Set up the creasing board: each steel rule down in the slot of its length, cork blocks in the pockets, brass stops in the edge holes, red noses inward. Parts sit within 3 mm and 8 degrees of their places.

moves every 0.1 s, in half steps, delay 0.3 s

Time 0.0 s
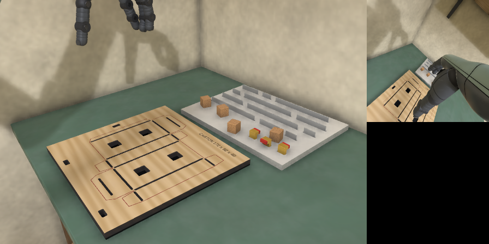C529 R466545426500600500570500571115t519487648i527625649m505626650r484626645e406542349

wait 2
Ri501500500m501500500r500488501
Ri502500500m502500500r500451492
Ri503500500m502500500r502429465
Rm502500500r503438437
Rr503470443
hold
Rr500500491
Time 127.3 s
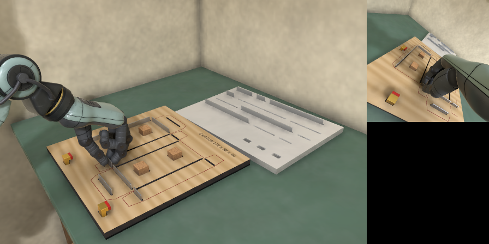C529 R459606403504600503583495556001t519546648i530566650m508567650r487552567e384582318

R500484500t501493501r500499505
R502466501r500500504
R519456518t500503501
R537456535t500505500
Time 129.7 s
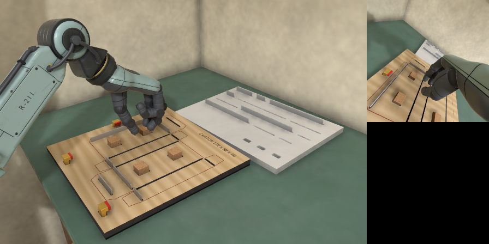C529 R476597420504600502583496556016t519539649i530574650m508574650r487549580e403583339

hold
hold
hold
hold
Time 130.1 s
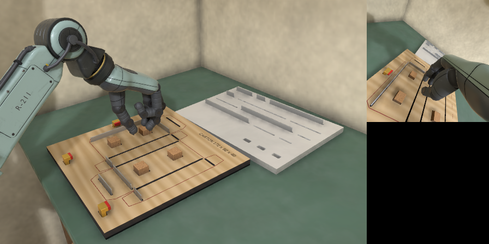C529 R475597420504600503583495556016t519539649i530574650m508574650r487549580e403583339

hold
R503500502
R514498512
R528496526
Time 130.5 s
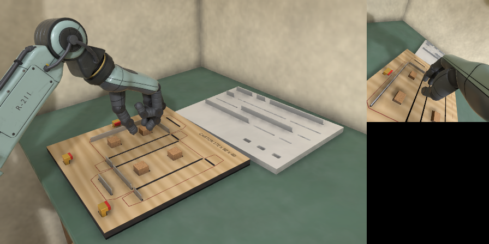C529 R475597419504600503583495556016t519539649i530574650m508574650r487549580e403583339

R546496546500498500500
R564498560
R572498568500498500500
R576498570
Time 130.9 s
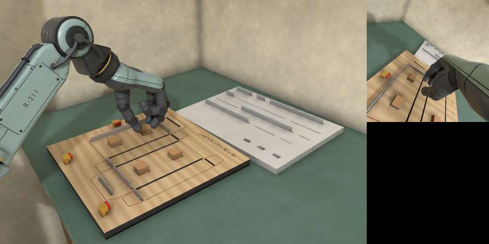C529 R478596422504600503583495556016t519539649i530574650m508574650r487549580e406582342

R576498573
R576498573501498498500
R577498571
R577500571501498498500
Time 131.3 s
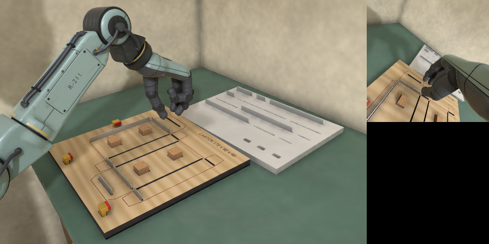C529 R494596437503600502582496557016t519539649i530574650m508574650r487549580e419580357

R576500573
R575498572501498498500
R574498569
R572498568
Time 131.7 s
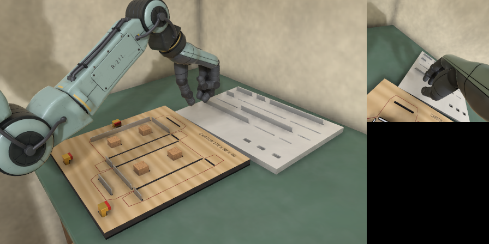C529 R513596455503600502581497559016t519539649i530574650m508574650r487549580e437570375

R566498564503498499500
R560498557
R555500551
R546506543502500497500
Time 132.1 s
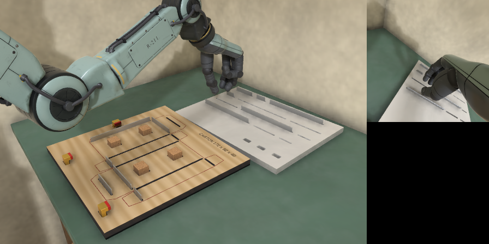C529 R527596469502600501580497560016t519539649i530574650m508574650r487549580e447560385

R539510536
R535512533
R527518525501498498500
R515528513
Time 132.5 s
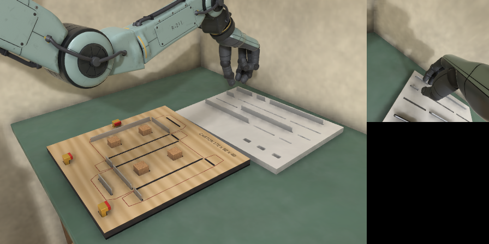C529 R539597481502600501580498560016t519539649i530574650m508574650r487549580e457546396

R507524504
R502510501
hold
R500500500
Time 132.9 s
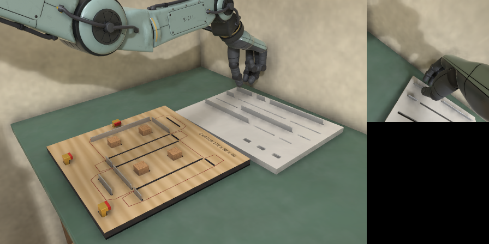C529 R545602486502600501579498561016t519539649i530574650m508574650r487549580e464534401

Rt500501500i501499500
R500512500t500504500i501496500m500496500
R500528500t500505500i500495500
R501526498t500505500i500495500m500496500
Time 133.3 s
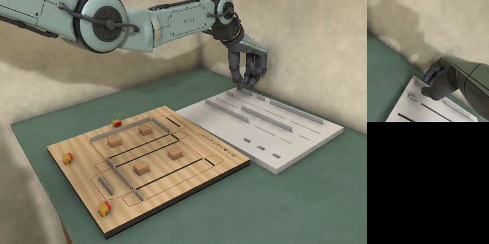C529 R545602486503600502579497561016t519539649i530574650m508574650r487549580e463535401

Rt500505500i500494500m500496500
R500500500t500505500i500494500m500496500
Rt500505500i500494500m500496500
Rt500505500m500495500
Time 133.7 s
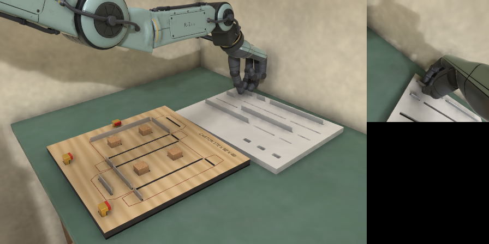C529 R545607486502600502579497561008t519543649i531569650m508570650r487549580e464533402

Rt500500499i500499499m500496500
R500502500t500504498i499497498m500500499
Rt501509497i499495498m500499498r500500498
Rt501513496i498494498m500498498r500500496
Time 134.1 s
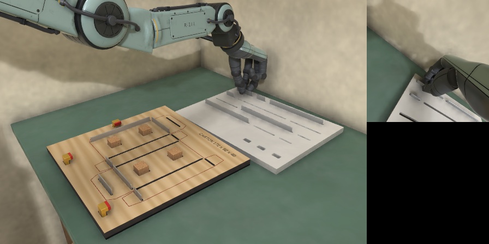C529 R545606486503600502579497561000t519547650i531565651m508566650r487549580e464533402

hold
Ri498493498m500496499r500500496
Rr500500497
Rr500500497
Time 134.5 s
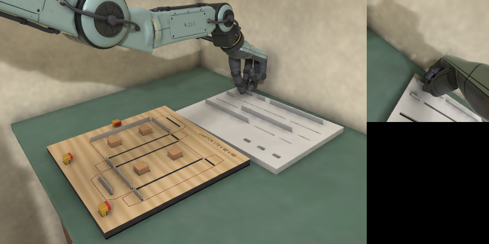C529 R545607486503600502579497561000t519548649i531564650m508565649r487549578e464533402

Rr500501497
R498500499
Rr500501497
R500500500
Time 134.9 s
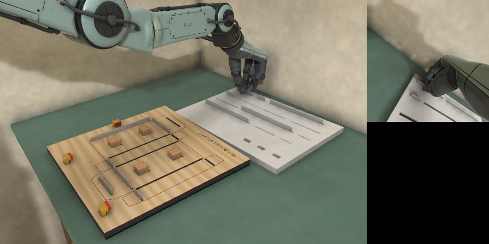C529 R545607486503600502579497561000t519548649i531564651m508565650r487549573e464533402

Rr500501497
R500494500t502514495i498492497m499495497
R500478500t502517494i498490496m499494496r500501498
R497462498r500501499
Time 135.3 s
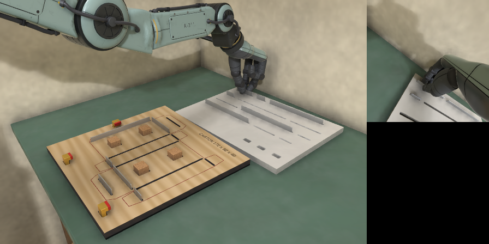C529 R545607486503600502579497561000t519548649i531564651m508565650r487550570e464533402

R490450491m500494497
R481446485498500499500i498492497
R473456479
R460476470498502499500
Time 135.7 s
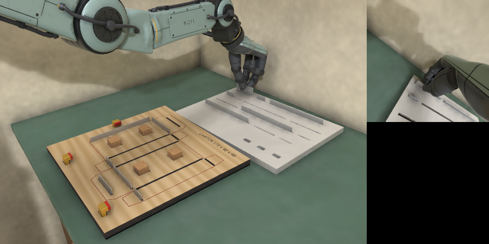C529 R545602486503600502579496561000t519548649i531563650m508565649r487551568e463536401

R451488465497502498500
R445492460
R435496454497502498500
R428500446
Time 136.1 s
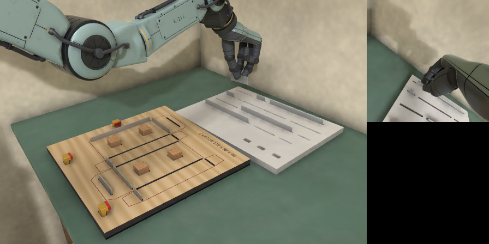C529 R539593481504600502579496561000t519548649i531563650m508565649r487551568e457547396

R421502442496502499500
R419502441
R418502443496500499500
R419504441494502498500
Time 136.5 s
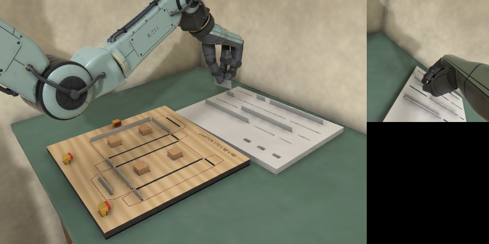C529 R525592471507600501580494560000t519548649i531563650m508565649r487551568e445561387

R418506440494502498500
R423510443496502499500
R433524453496502499500
R450538464
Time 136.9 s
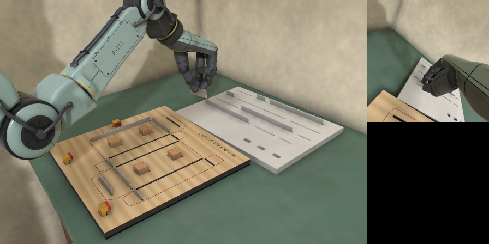C529 R507592457509600498581494559000t519548649i531563650m508565649r487551568e432572375

R473542482497500501500
R493534496t503517494
R500520500
hold
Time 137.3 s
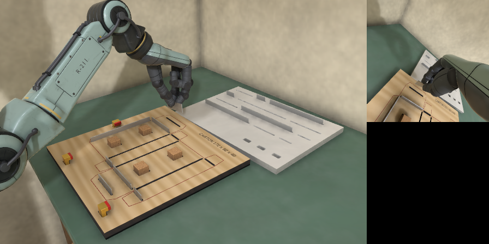C529 R493596446510599496581494558000t519548649i531563650m508565649r487551568e420578363

hold
R503504499500510500500
R504508501500518500500
R502510504
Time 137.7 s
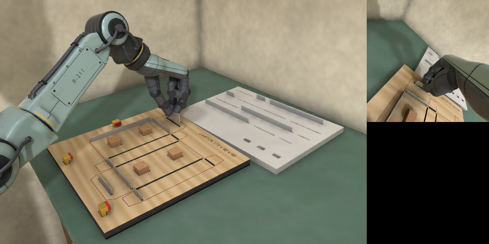C529 R492601446510599496581494558000t519548649i531563650m508565649r487551568e419579362

R502508504
R499506502
R496506502
R497508501505500503500
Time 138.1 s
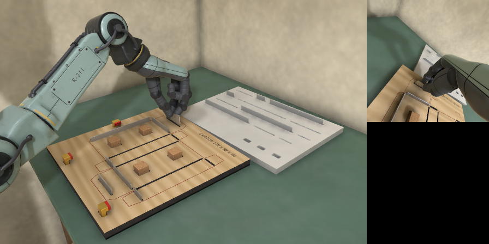C529 R492603446510599495586494551000t519548649i531563650m508565649r487551568e419579363

R502508497510500507500
R502504497508500506500
hold
hold
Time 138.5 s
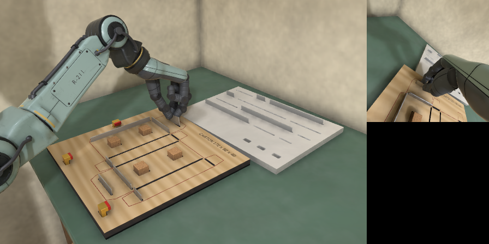C529 R492604447509600496586494551000t519548649i531563650m508566649r487551568e419579362

hold
R501504498503500502500t502508497i499496498m499496498
R502508497507500504500t501500500i500499500m500499500
R502508497t500499500i500501500m500501500
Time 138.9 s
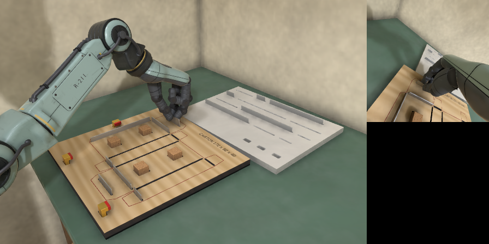C529 R492605446506600500586495551000t519548649i531563650m508566649r487551568e419579361

R501506498
Rt500500499i500501500m500502500
Rt500499500i500501500
Rt500495500i500507500m500505500r500500501
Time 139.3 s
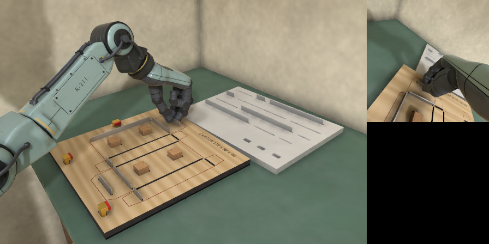C529 R492606446504600503586495551000t519547649i532564651m508566650r487551568e418579360

Rt500491500i499512500m500508500r500498506
Rt500489500i499508499m500506500r500499506
Rt500490500r500499506
R500496500t500492500m500499500r500499506
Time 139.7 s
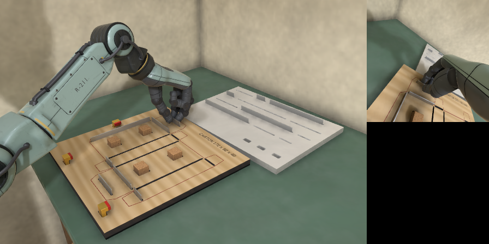C529 R492606446504600503586495551002t519546648i532566650m508569650r487551568e418579360

R500478500t500494501i500499500m500499500r500499505
R508460506t500500501r500499504
R531454526500498500500t500504500
R552460547499496502500t500505500
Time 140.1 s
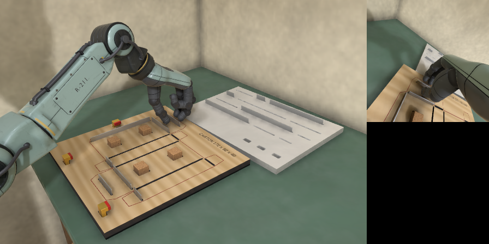C529 R492606446504600503586495551019t519536648i531574650m508574650r487550575e419579360

R570476561499494502500r500500501
R580490568500492500500
R580496571500494500500
R580498568501494498500
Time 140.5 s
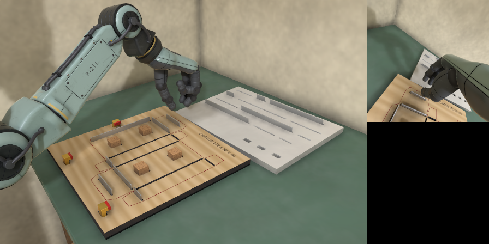C529 R499597451504600502585496552017t519537648i531574650m508574650r487549579e425576368

R577498569501494498500
R575500565501494498500
R567506557503494499500
R557514551
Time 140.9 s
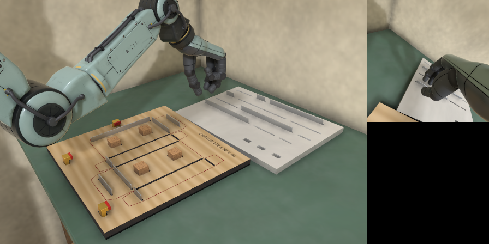C529 R516596467503600501582497557016t519538649i531573650m508574650r487549580e440566382

R542520538502496497500
R524528521
R509526508
R502512501
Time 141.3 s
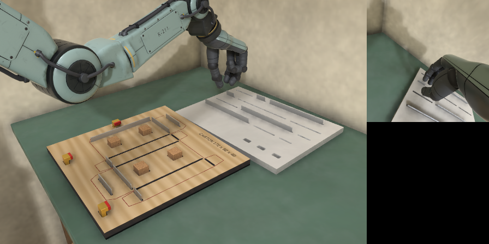C529 R531598480501600501580498560016t519539649i531573650m508574650r487549580e452552393

hold
hold
R500504500i500501500
R500518500t500503500i500497500m500497500
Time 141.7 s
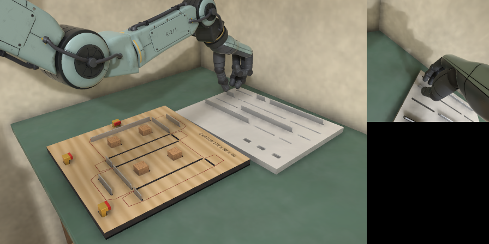C529 R534602483503600502579497561016t519539649i531573650m508574650r487549580e454549395

R500530500t500504500i500496500m500495500
R500522500t500505500
Rt500504500i500496500m500495500
R500500500t500504500i500496500m500495500
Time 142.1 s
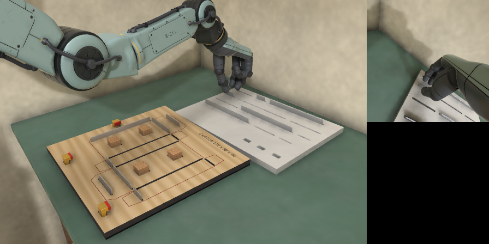C529 R534604483503600502579496561015t519539649i531574650m508573650r487549580e454549395

Rt500504500i500496500m500495500
Rt500504500i500495500m500495500
Rt500504500i500495500m500499500
Rt500502499i499500500m500499499
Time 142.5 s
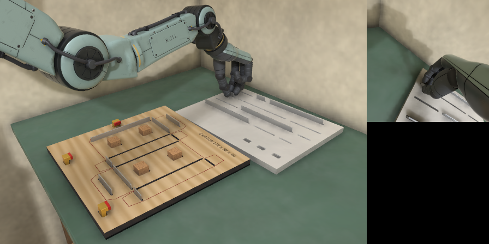C529 R534607483503600502579496561004t520544649i531568650m508567650r487549580e454549395

Rt500506498i499499499m499497498r500500498
Rt501509496i499498498m499495497r500500496
Rt501510497i499496498
R500498500t501511496i499495498m500494497r500500496
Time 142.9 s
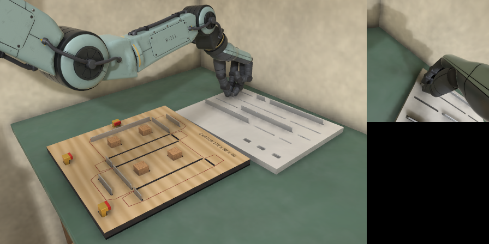C529 R534606483503600502579496561000t520546649i531564650m509565650r487549580e454549395

R500482500t501514496i499494498m499492497r500500497
R497460498t502514495r500500497
R489442488i499493498r500500497
R479436474497502498500t502514495m500492496r500501497
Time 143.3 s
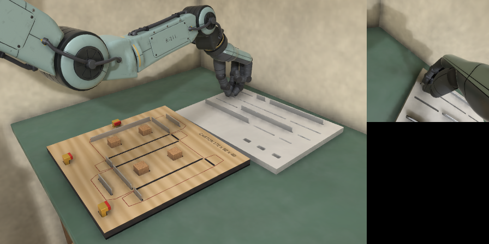C529 R534607483503600502579496561000t520548648i530565649m508564649r487549576e454549395

R464454454495502497500i498493497r500501497
R454476440495502497500r500501497
R446492430494502498500
R440498424494502498500r500501498
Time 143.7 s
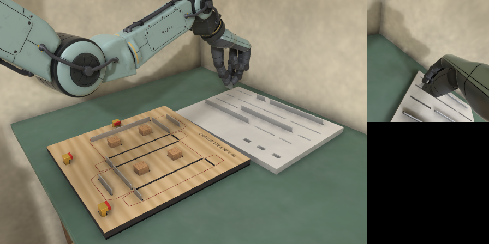C529 R532595480504600502579496561000t520548648i531565650m508563650r487549572e452552393

R437502419492502497500
R435502418492502497500
R435502418492502497500t501514495r499501499
R437504419492502497500
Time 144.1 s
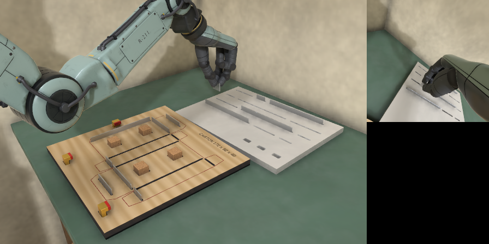C529 R519592462508600498580495559000t520548648i530565649m509563650r487550568e438567379

R438504417492502497500
R438506417492502497500
R442516425492502497500
R451532436492502497500
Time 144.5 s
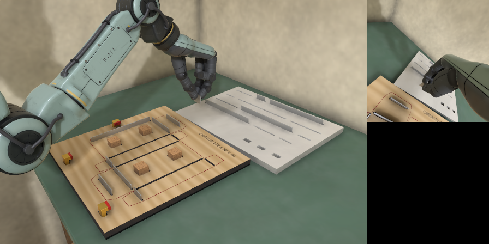C529 R507592446511599495581494558000t520548648i530565649m509563650r486551567e429575369

R467542459
R487542484
R497530498
R500514500497500501500
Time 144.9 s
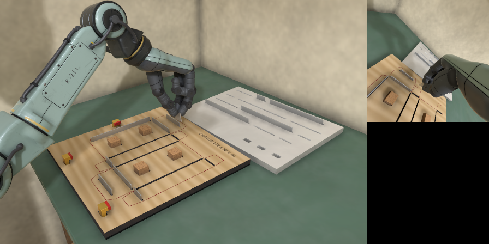C529 R495595429514598490582494557000t520548648i530565649m509563650r486552567e417580355

hold
hold
R500504500
R502508501500498500500
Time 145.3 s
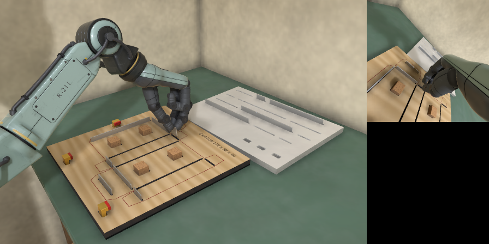C529 R493602427514598489582495557000t520548648i530565649m509563650r486552567e414581352

R503510502
R503508502
R498506503
R495504504502500501500
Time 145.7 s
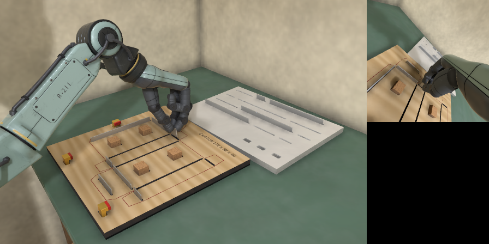C529 R493602427514598488581495558000t520548648i530565649m509563650r486552567e414581351

R500504500510500507500
R504506493518500512500
R503506495513500509500
hold
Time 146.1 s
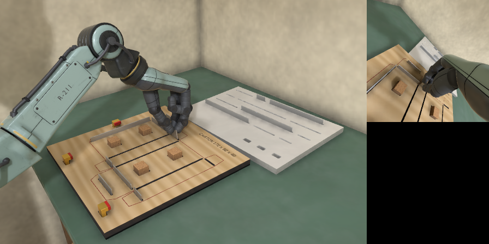C529 R493604428514598489581495558000t520548648i530565649m509563650r486552567e413581351

hold
R501506498507500504500t500511496i500496498m499494497
R502510494512500508500t500504499i500499500m500498499
R502510494508500506500t501500500i500501500m500501500
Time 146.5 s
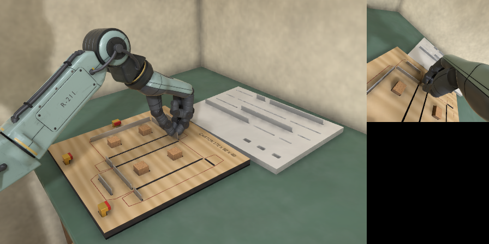C529 R494605428508600497582495558000t519548648i530565649m509563650r486552567e413582349

R501506498t500499500
Rt500499500i500501500
Rt500499500m500501500
Rt500497500i500503500m500503500
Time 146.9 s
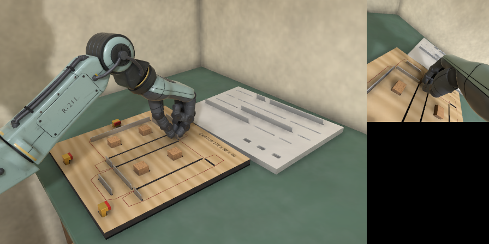C529 R494606427504600503582495558000t519547648i530566650m509565650r486552567e412582348

Rt500492500i500507500m500509499r500499503
Rt500490500i500507500r500499506
Rt500489500m500505500r501499506
R500498500t501491501r501499507
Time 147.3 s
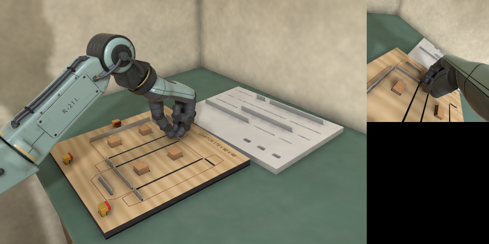C529 R494606427504600503582495557001t519546648i530567650m509566650r486552567e412582348

R500482500t501493501r500499506
R503464502t500498501r500498505
R525456517t500503500r500499503
R549458535t500505500
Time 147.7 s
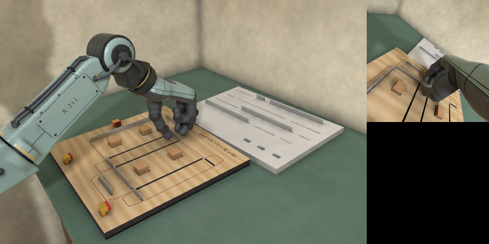C529 R494606427504600503582495557020t520535648i530574650m509574650r487550575e413582348

R569472551499498502500r500500501
R580486561
R583494563500498500500
R583498563
